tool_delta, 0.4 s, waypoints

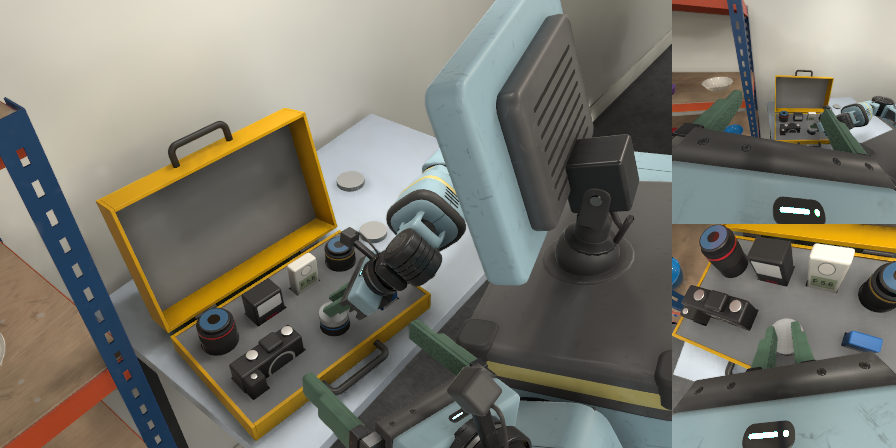R -77 867 800, -66 72 23, 33 0 94, 21. L -9 473 365, -60 9 80, 80 17 58, 110. Base. Camera 961, -6 65 76, 100 8 0

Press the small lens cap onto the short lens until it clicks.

R495500505500500500501 L500500500 B500500500
